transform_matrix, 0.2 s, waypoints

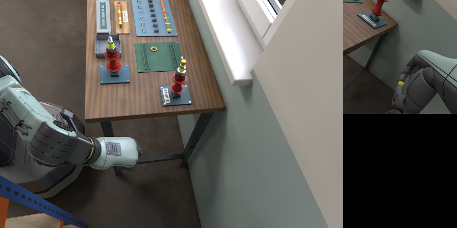R 492 -425 806, 0 1 -100, 100 0 0, 3, tips 22 39 129, 24 69 131, 8 53 80, -13 50 71. Base. Camera 499 -666 1467, 23 48 -85, 96 -24 13
matrix: 0.005 1.000 -0.005 0.492 1.000 -0.005 0.006 -0.425 0.006 -0.005 -1.000 0.806; gripper: 0.003; thumb: 0.022 0.039 0.129; index: 0.024 0.069 0.131; middle: 0.008 0.053 0.080; ring: -0.013 0.050 0.071
base: 0.000 0.000 0.000

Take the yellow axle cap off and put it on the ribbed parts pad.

matrix: 0.009 1.000 -0.006 0.492 1.000 -0.009 0.007 -0.425 0.007 -0.006 -1.000 0.826; gripper: 0.000; thumb: 0.023 0.042 0.127; index: 0.025 0.065 0.129; ring: -0.013 0.051 0.070
